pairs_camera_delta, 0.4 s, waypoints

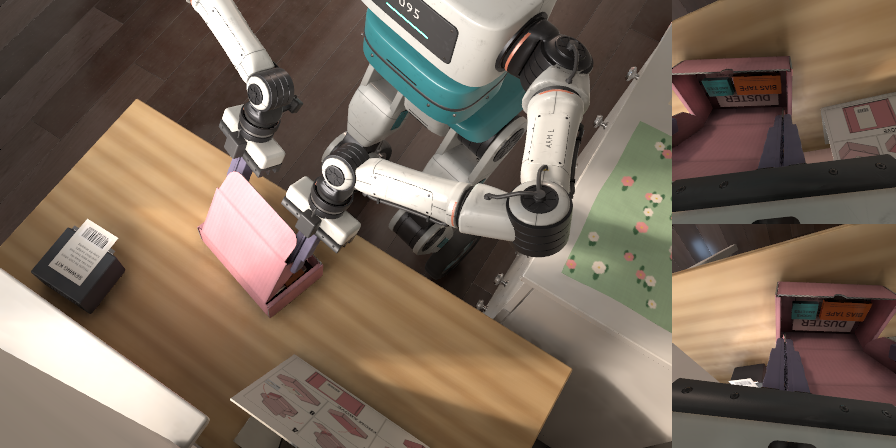R -195 -60 1323, -35 61 71, 58 73 -35, 2. L -74 70 1270, -35 62 71, 73 65 -21, 2. Base. Camera 1338, 2 -39 -92

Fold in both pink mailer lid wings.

R: position x=+14 y=-1 z=+36 rotation rx=-13.6 ry=-14.0 rz=+6.3 grip=-2 | L: position x=+16 y=+2 z=+37 rotation rx=-13.1 ry=-14.3 rz=+5.2 grip=-2 | base forward=+0 left=+0 turn_left=+0.0
